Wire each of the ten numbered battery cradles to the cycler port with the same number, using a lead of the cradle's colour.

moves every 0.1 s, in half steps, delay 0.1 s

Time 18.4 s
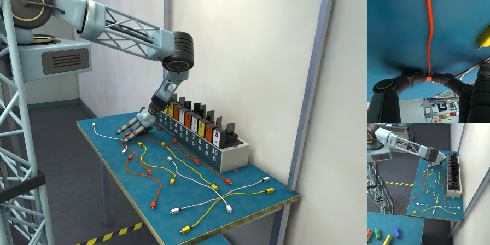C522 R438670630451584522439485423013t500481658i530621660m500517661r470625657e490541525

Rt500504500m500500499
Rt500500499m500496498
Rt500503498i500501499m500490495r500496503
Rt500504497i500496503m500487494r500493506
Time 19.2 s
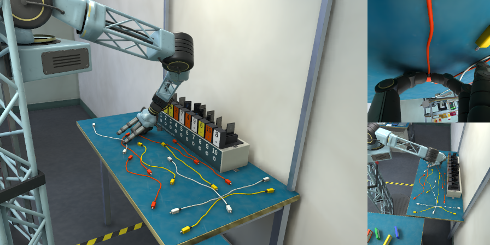C522 R438670630450584522439484423007t500484658i530614666m500515659r470616664e490541525

Rt500509495i500494504m500486493r500492505
Rt500510494i500492505m500484491r500492505
R500500500t500511493m500482490r500492505
R500486500t500511494i500492505m500483491r500492505
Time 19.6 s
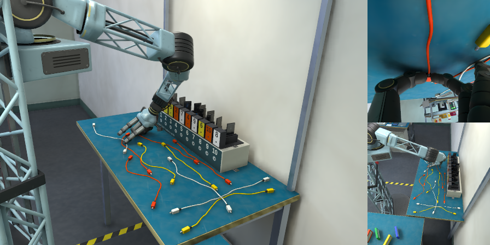C522 R438670630450584521439483423007t500484658i530612668m500514659r470606670e490541525

R501468498i500492505m500484491r500493504
R510446490501504498500t500510494i500492504
R518434479500510497500i500495503m500484491
R528422469498516493500i500495502r500498501e540408470
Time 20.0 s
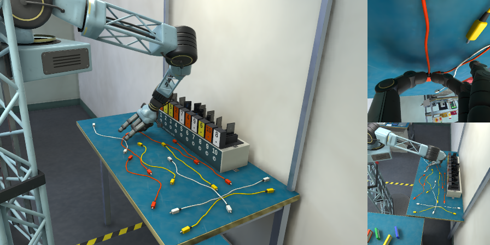C522 R439662629452585523437484424007t500484658i530602673m500514660r470599675e492536524

R534416461496518492500i500495502e538392469
R539412454494520491500i500496501m500485492e533378470
R540414453494520491500i500496502r500499500
R539416454494522491500
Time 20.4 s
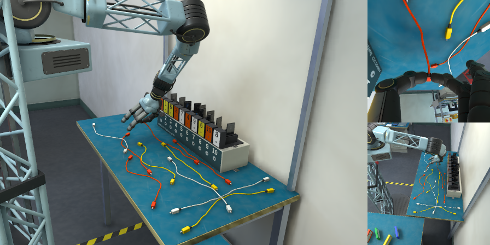C522 R447645621461588527426487434007t500484658i530597675m500514660r470598675e500514518

R541418455493522490500
R542416454492522491500r500498501
R543418452493522492500
R545418449493524492500
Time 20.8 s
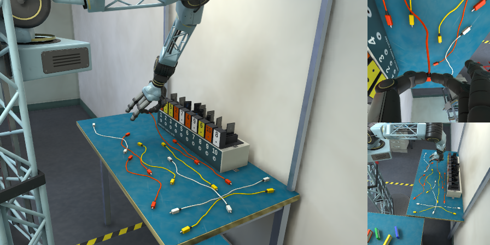C522 R455628612471591529416490447007t500484658i530595676m500514660r470596676e500485516

R548414449493524492500
R549412444492526494500e475382459
R551412441492526494500e474392451
R553414439494528495500
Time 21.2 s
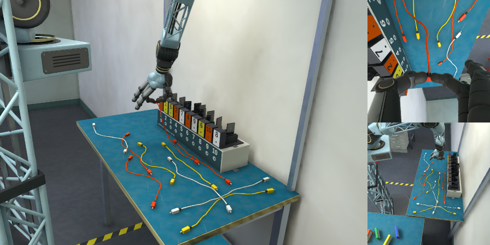C522 R465611601481594529407493464007t500484658i530595677m500514660r470595676e495458511

R554414441494528498500
R553416439494528498500
R557418437496530499500
R557418437497530498500
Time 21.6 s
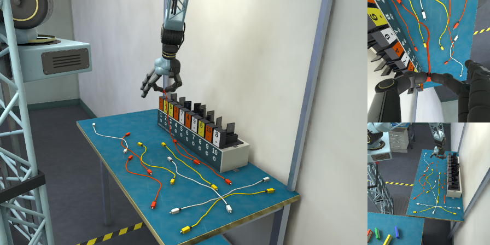C522 R477593588490595529401494484007t500484658i530595677m500514660r470595676e490438498

R554418441498532499500
R547418450497534500500
R528420479499538502500
R503424512500538500500
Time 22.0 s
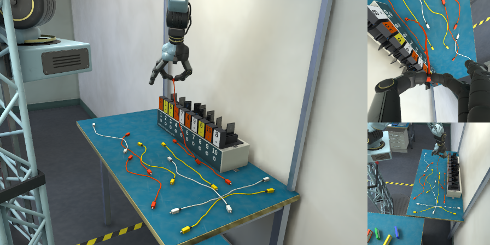C522 R488574576498595530401494512007t500484658i530595677m500514660r470595676e479419483

R472438551500532500500
R451456576498526499500
R444472585498522499500
R441480589498518499500
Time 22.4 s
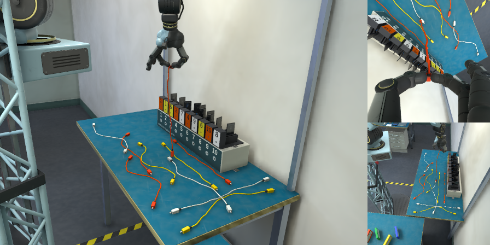C522 R481565587503595530405494530007t500484658i530595677m500514660r470595676e468410491

R439486589500514500500
R436490589500512500500
R435492594500510500500
R432496594500510500500
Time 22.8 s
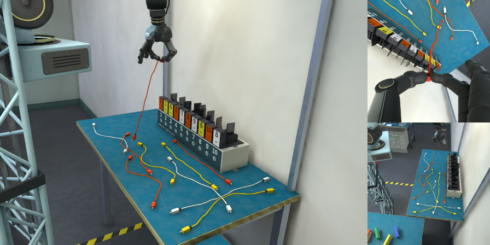C522 R467562608507596529409494541007t500484658i530595677m500514660r470595676e454408513

R431498596500510500500e457512578
R431498596501508498500e458516576
R431500596501508498500e457520575
R429502595500508500500e455524574
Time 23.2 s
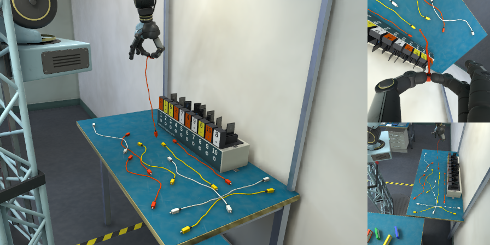C522 R453562628509596528412494547007t500484658i530595677m500514660r470595676e446411529

R429502595500508500500e455528571
R431500596501508498500
R429502595501508498500
R429502595501508498500
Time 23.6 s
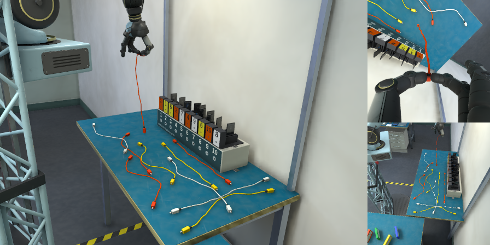C522 R441562645510596527414495551007t500484658i530595677m500514660r470595676e439416540

R428504596500508500500
R429504595502510501500
R428506593503510500500
R425508591501512498500
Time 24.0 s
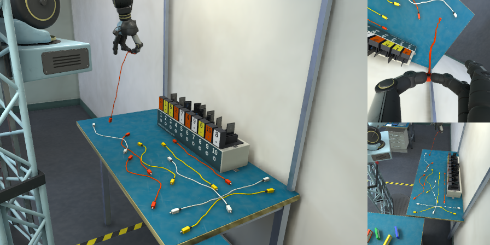C522 R426563665511596526418494557007t500484658i530595677m500514660r470595676e429424554

R440516557501516498500
R472528501501518498500
R506538445503518500500
R529542412502516501500
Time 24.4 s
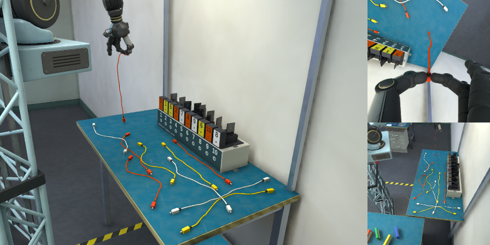C522 R417569670516596524426495567007t500484658i530595677m500514660r470595676e417430563

R537546400502514501500e501468476
R538552399500512500500e498472479
R537554400500510500500
R537556400498510499500
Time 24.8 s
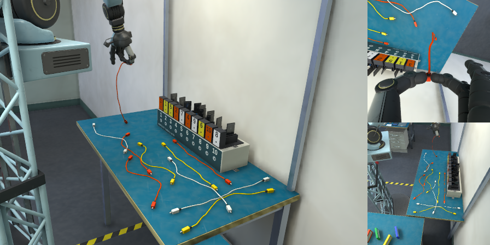C522 R423578653517595524432494573007t500484658i530595677m500514660r470595676e417425560

R536560405498510499500
R537566410497508500500
R542572417499508502500
R547576423500506500500
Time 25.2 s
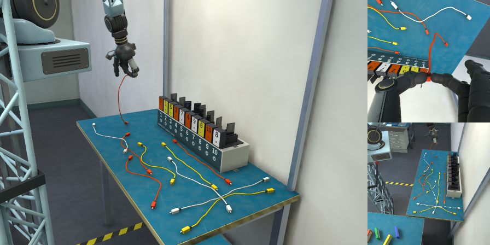C522 R431591634519596523436494577007t500484658i530595677m500514660r470595676e412424560

R549580431498506499500
R548586439498504499500
R552590447
R555594453
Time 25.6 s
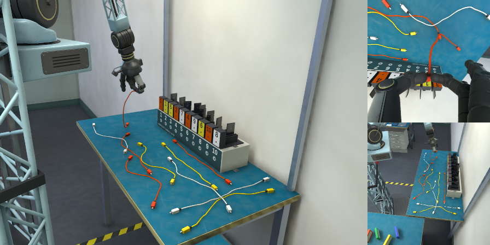C522 R441608620519596522439494579007t500484658i530595677m500514660r470595676e405432568

R555594459500500497500
R556596465501500496500
R557596470503500492500
R558598476506500489500e461626549
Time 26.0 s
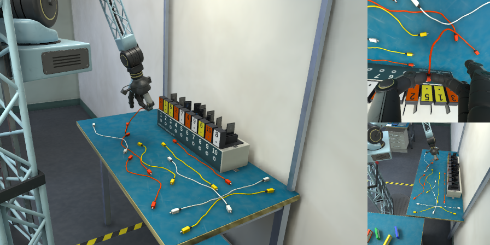C522 R452628612520596522439495579007t500484658i530595677m500514660r470595676e398451580

R555596486508500486500e467626540
R555592496510500480500e462630534
R549584504512500477500e447636528
R541574508512500477500
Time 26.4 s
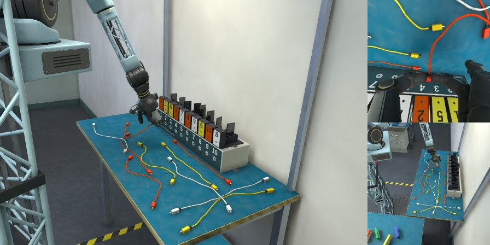C522 R464647609530592526439497579007t500484658i530595677m500514660r470595676e392477588

R538562513510500480500
R530546513506500485500
R522530511
R511514506
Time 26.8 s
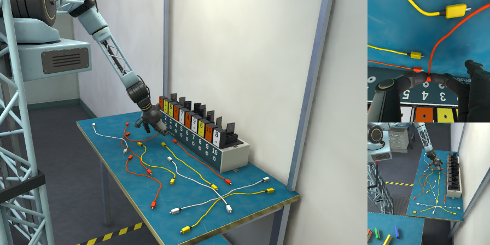C522 R472659612540586531439500579007t500484658i530595677m500514660r470595676e383499591

hold
hold
R497500500501500498500
hold
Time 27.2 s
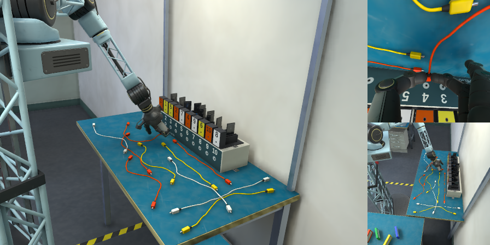C522 R473660612541586532439500579007t500484658i530595677m500514660r470595676e382502591

hold
R510498507499502502500
R519498514498504503500
R529498522496506505500
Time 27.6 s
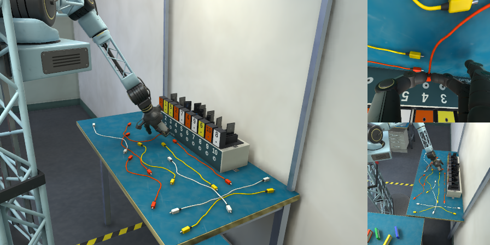C522 R473660613541586531439500580007t500484658i530595677m500514660r470595676e382503591

R532500521496506505500
R528498519
R522498514
R514498508
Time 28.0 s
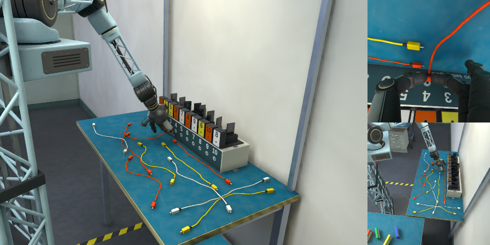C522 R479660617540587528442500581007t500484658i530595677m500514660r470595676e393499591

R510500507
R509500504
R509500504
hold
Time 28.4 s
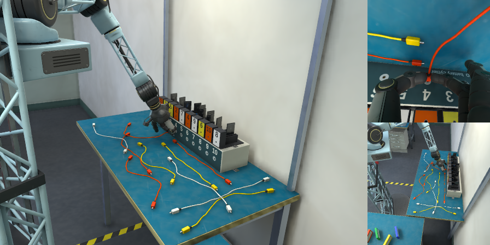C522 R482660619540587528442500581007t500484658i530595677m500514660r470595676e396499591

hold
hold
R505500504500498500500t500514492i500501499m500479487r500500499
R510500507500494500500t500515491m500477486
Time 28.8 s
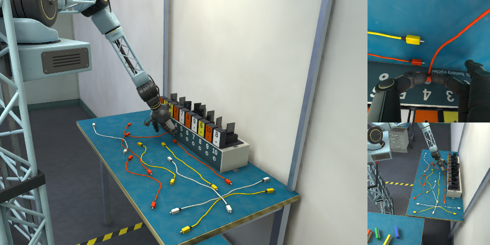C522 R482660619540587528442500581007t500484658i530595677m500514660r470595676e397499590

R514500511500492500500i500500499m500476485
R516500515
R514500515502496501500i500499500
Rr500500501
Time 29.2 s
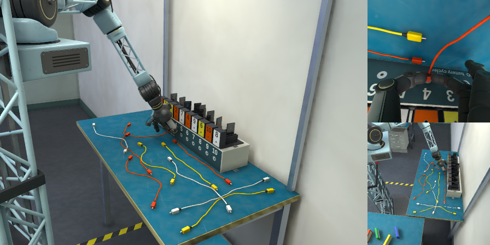C522 R483659620539587530439500579007t500484658i530595676m500514660r470595676e399499590

R507502510
hold
hold
R508500509
R510498510500498500500
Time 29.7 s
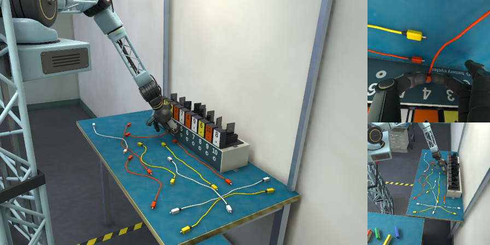C522 R484659620538587530438500579007t500484658i530594676m500514660r470595676e400499590

R512498511500496500500
R513498512
hold
hold
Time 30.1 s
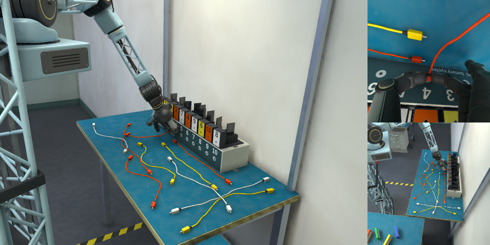C522 R484659620538587530437500578007t500484658i530594676m500514660r470595677e400499590

R504498508t500508496m500487494
R496498502t500501500m500499500
R494500501t500499500m500501500
R493498500
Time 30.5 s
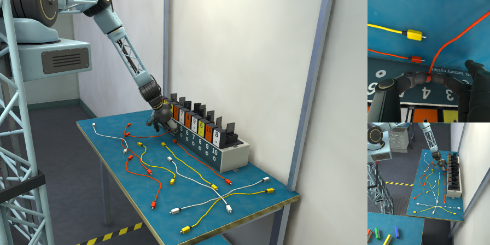C522 R483659620538587531437500578008t500484659i530594676m500515660r470595677e399499590

R489488494t500498499m500501499
R481476488i500502499r500502499
R472462477499496502500t500496499i500511495m500504500r500511494
R465458466499492502500t500496500i500520489r500517491
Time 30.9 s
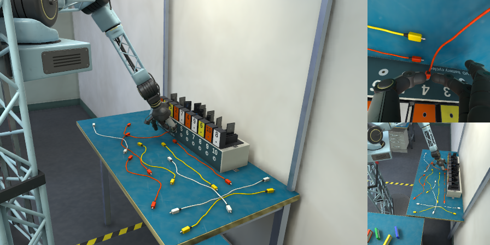C522 R479655618537587531436500577011t500482658i530597675m500516659r470597675e396494590

R456468445498486506500r500520487
R443490425496480509500t500500501i500515490m500499500r500515490
R437504411496476509500t500501500i500511492r500511491
R432512404496474509500i500509493r500511491e473510502
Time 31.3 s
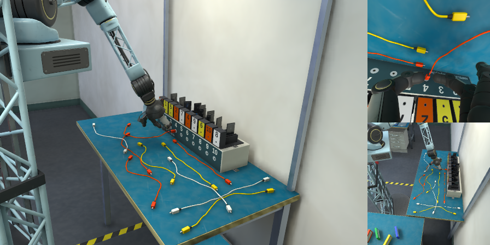C522 R470651607530589533428498570016t500479658i530616664m500518660r470615665e393488590

R431512401494476508500i500507495e473516502
R432512404494476508500r500505496e473520502
R433512405494476508500i500502498r500503497e476524502
R433512405494476508500e479528502
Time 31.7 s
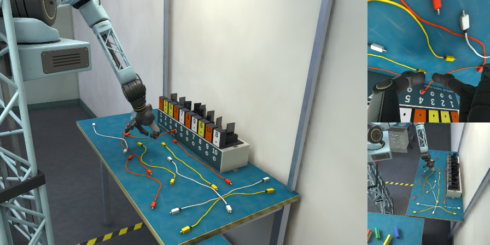C522 R456653587520592535417496556014t500480658i530624657m500517660r470624658e387491590

R435512407493476510500r500501499e479532502
R439514412493476510500i500501499
R446516425494478508500
R457522438494482505500
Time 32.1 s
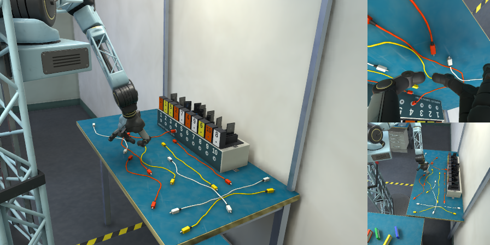C522 R442656568508594533409494542014t500480658i530624657m500517660r470625657e382498591

R473528462
R487534480499494502500
R496524495
R500510497499500502500
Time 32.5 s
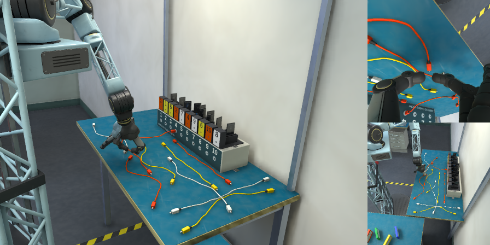C522 R437662561505595532407493535014t500480658i530625657m500517660r470625657e380506591

hold
hold
R501504498507496500500
R501508496516490499500
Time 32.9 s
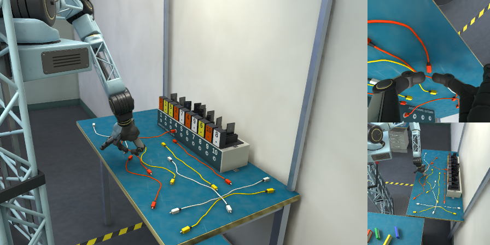C522 R437662562504595531407492535014t500480658i530625657m500517660r470625657e380507591

R499514492522486501500
R497516490526486502500
R497522490526486502500
R497526490523486502500
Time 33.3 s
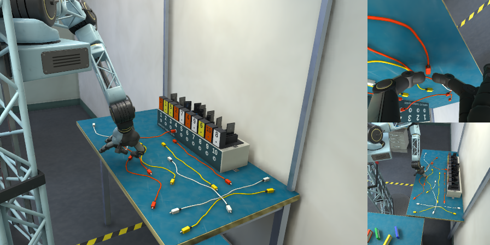C522 R437665560500589546404487525014t500480658i530625657m500517660r470625657e383518590

R498528493516490502500
R500524497509496502500t500502500m500499500e509542492
R500516500t500505500m500496500
R500508500
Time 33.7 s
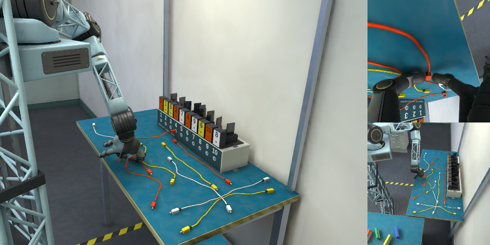C522 R436670560496584554403484519011t500482658i530625657m500516660r470625657e387531588

Rt500504500m500496500
Rt500504500m500496500
Rt500501499i500499501m500496498r500499501
Rt500505496i500495504m500489493r500495504
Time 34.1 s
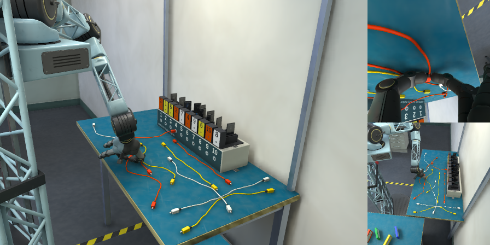C522 R436670560496584554403484519006t500485658i530625657m500514661r470625657e387531587

Rt500509493i500493506m500483489r500493506
Rt500510493i500492506m500482489r500493506
R500498500t500511493i500492506r500492506
R500484500t500510494i500492506m500484491r500492506
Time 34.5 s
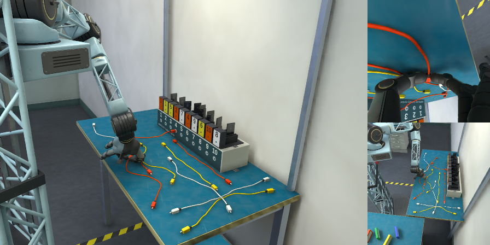C522 R436670560496584554403484519006t500484658i530616663m500513660r470617663e387531587

R498470503i500492505m500485492r500492506
R488460519501504498500t500509494i500492505m500486492r500492505
R478460536500510497500i500492505m500487493r500492505
R463462560498518496500i500492505r500493504
